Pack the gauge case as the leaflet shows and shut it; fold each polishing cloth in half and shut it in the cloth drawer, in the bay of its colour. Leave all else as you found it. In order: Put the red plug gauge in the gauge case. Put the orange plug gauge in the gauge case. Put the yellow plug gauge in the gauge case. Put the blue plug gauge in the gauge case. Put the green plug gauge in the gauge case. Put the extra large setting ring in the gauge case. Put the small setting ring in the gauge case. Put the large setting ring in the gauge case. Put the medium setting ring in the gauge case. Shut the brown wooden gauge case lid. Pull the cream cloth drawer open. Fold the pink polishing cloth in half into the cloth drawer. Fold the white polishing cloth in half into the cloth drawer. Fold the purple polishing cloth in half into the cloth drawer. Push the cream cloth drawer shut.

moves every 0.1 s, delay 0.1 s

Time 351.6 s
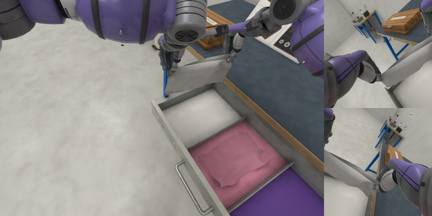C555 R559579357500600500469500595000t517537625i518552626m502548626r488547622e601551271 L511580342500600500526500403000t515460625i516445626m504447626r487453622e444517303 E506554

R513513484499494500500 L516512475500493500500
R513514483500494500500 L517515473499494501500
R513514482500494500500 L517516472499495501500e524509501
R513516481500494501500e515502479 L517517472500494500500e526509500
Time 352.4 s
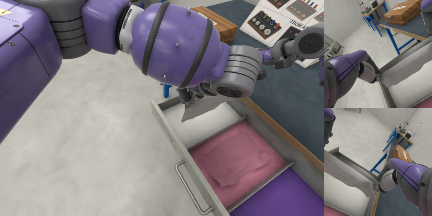C555 R570592342500600500453500588000t517537625i518552626m502547625r488547622e613554254 L526593319500600501543501410000t515460625i516445626m504447626r487453622e464526304 E506554

R508517486500498500500 L509516483500499500500e511519498
R507516488 L507515486500499500500e507523498
R506515490 L505515489e505527497
R505514492 L504515492e504526496
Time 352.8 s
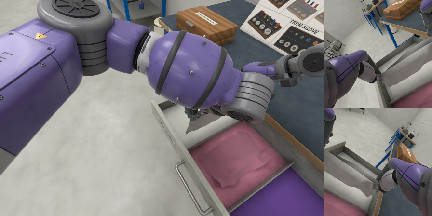C555 R573599335500600500450500587000t517537625i518552626m502547625r488547622e616555247 L530600311500600500545500411000t515460625i516445626m504447626r487453622e470534302 E506554

R505515493 L505516492e503526495
R504514495 L504514495e504521495
R503514496 L502513497e501517496
R501514498 L500513498e500515497
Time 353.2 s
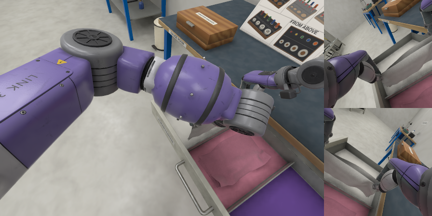C555 R576606332500600500450500587000t517537625i518552626m502547625r488547622e617555244 L532606308500600500545500411000t515460625i516445626m504447626r487453622e471544301 E506554

R500512500 L500512500e499514497
R499511501 L499511502e498513497
R499511503 L499511503e497512497
R497511506 L497512506e495513497
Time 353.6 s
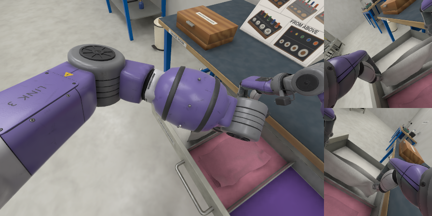C555 R576611332500600500450500587000t517537625i518552626m502547625r488547622e617557243 L532611308500600500545500411000t515460625i516445626m504447626r487453622e471550299 E506554

R495511509 L495512510e493511498
R493511512 L493512512
R492512514 L493512513
R492513515 L493513514
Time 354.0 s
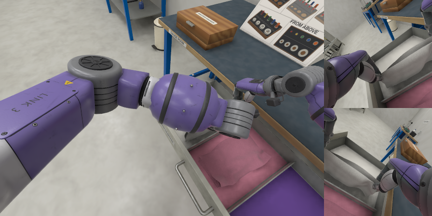C555 R574616335500600500450500587000t517537625i518552626m502547625r488547622e614561247 L530616312500600500545500411000t515460625i516445626m504447626r487453622e468554298 E506554

R493514514500500499500 L492514514
R493515513499500499500 L492515513499500499500
R493515512499500499500 L492515513498500499500
R493515512499500499500 L493514513498500499500
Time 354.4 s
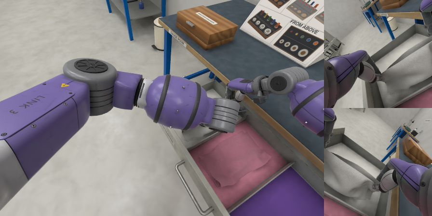C555 R570622341501600499450501587000t517537625i518552626m502547625r488547622e609565253 L527622317500600499545499411000t515460625i516445626m504447626r487453622e465556298 E506554

R493514512498500499500 L494514512
R494513512498500499500 L494514511499500499500
R494513512499500499500 L494514511498500499500
R495512511499500498500 L494512511498500499500
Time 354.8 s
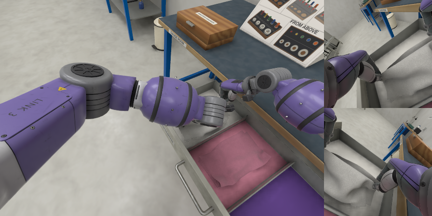C555 R567628346502600496450505586000t517537625i518552626m502547625r488547622e602568259 L524629323501600497545496411000t515460625i516445626m504447626r487453622e462558298 E506554

R495512511498500498500 L494512511498500499500
R495511511498500499500 L494511510498500498500
R495509510498500499500 L494510509498500498500
R496508508498500498500 L495508509498500499500
